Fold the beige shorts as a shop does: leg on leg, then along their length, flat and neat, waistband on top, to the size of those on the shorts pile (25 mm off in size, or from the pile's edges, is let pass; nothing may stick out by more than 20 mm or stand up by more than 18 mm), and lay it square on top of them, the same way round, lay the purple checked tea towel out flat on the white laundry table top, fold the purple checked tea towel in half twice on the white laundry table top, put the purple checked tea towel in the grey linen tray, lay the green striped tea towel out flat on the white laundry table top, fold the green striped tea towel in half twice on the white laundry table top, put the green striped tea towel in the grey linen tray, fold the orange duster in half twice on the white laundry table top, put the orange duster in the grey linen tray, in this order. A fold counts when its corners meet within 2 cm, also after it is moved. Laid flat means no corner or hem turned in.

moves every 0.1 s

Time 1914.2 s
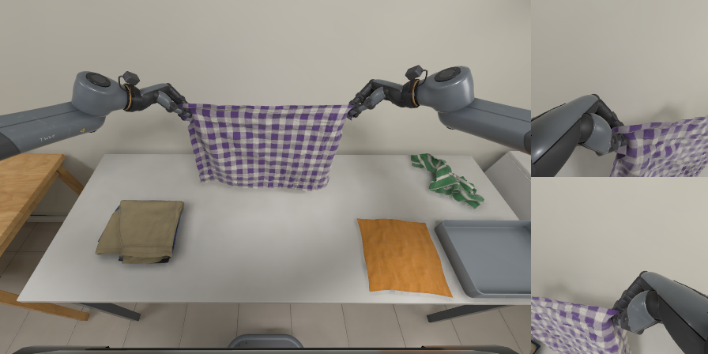C552 R561600390429571501501500600000t514540624i524548624m506551626r487547621e616550281 L446602391571571499499500400000t515458623i524450625m506450626r487452621e386551284 E500552

hold
hold
hold
hold
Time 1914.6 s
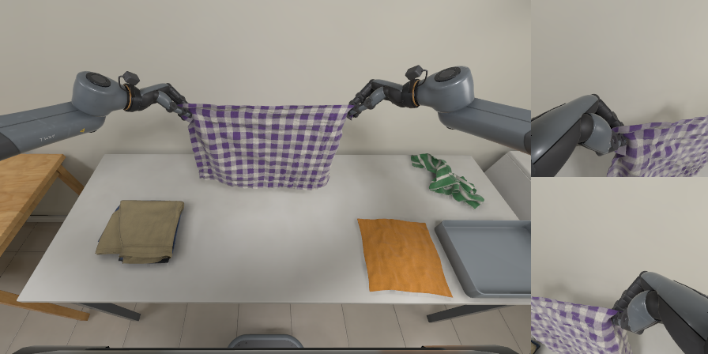C552 R561600390429571501501500600000t514540624i524548624m506551626r487547621e616550281 L446602391571571499499500400000t515458623i524450625m506450626r487452621e386551284 E500552

hold
hold
hold
hold
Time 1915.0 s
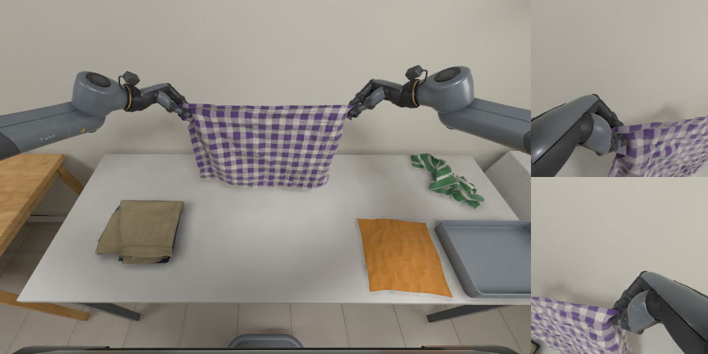C552 R561600390429571501501500600000t514540624i524548624m506551626r487547621e616550281 L446602391571571499499500400000t515458623i524450625m506450626r487452621e386551284 E500552

hold
hold
hold
hold
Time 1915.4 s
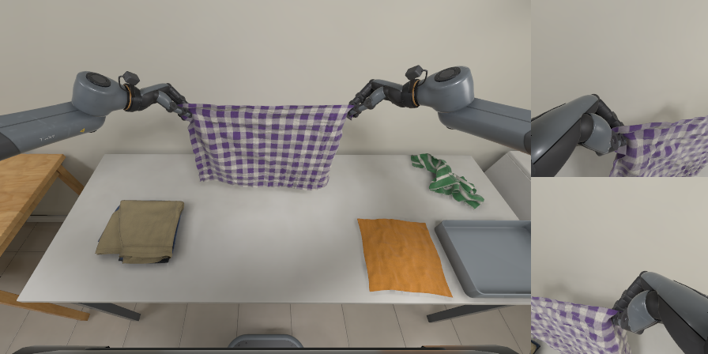C552 R561600390429571501501500600000t514540624i524548624m506551626r487547621e616550281 L446602391571571499499500400000t515458623i524450625m506450626r487452621e386551284 E500552

hold
hold
hold
hold
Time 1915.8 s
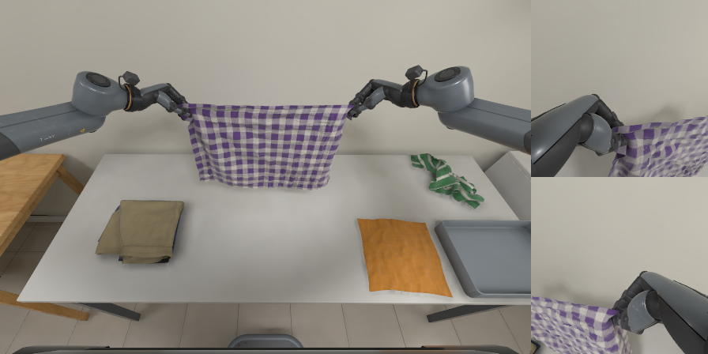C552 R561600390429571501501500600000t514540624i524548624m506551626r487547621e616550281 L446602391571571499499500400000t515458623i524450625m506450626r487452621e386551284 E500552

hold
hold
hold
hold
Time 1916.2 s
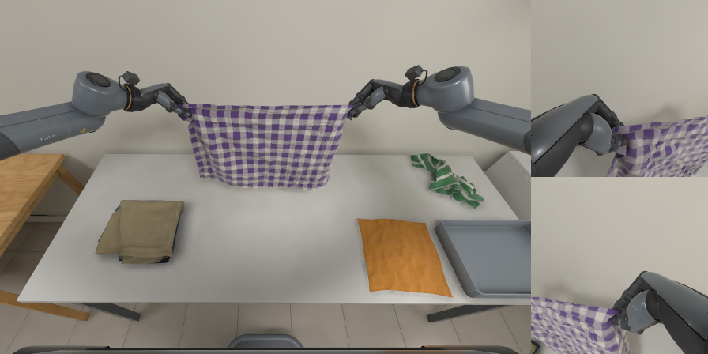C552 R561600390429571501501500600000t514540624i524548624m506551626r487547621e616550281 L446602391571571499499500400000t515458623i524450625m506450626r487452621e386551284 E500552

hold
hold
hold
hold
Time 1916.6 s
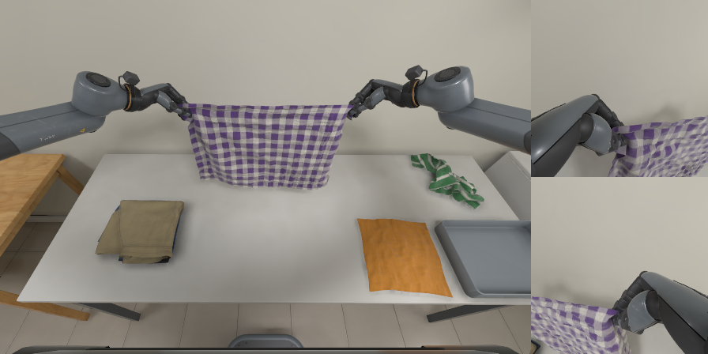C552 R561600390429571501501500600000t514540624i524548624m506551626r487547621e616550281 L446602391571571499499500400000t515458623i524450625m506450626r487452621e386551284 E500552

hold
hold
hold
hold
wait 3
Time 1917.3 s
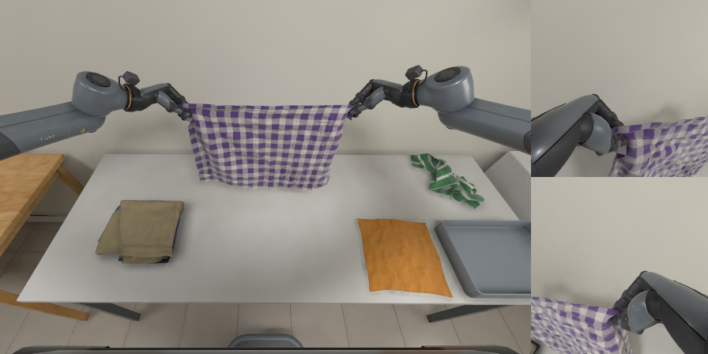C552 R561600390429571501501500600000t514540624i524548624m506551626r487547621e616550281 L446602391571571499499500400000t515458623i524450625m506450626r487452621e386551284 E500552

hold
hold
hold
hold
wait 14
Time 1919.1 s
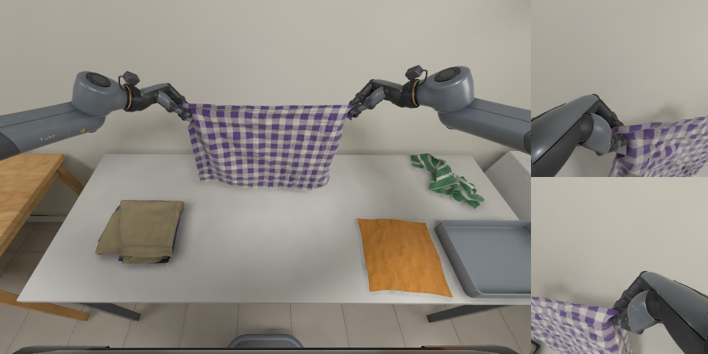C552 R561600390429571501501500600000t514540624i524548624m506551626r487547621e616550281 L446602391571571499499500400000t515458623i524450625m506450626r487452621e386551284 E500552

R500505500500500502500 L500493499
R500512499500500504500 L501485499e499486499
R499519498500500506500 L502477498e500479499
R499523498500500508500 L504471497e500474497
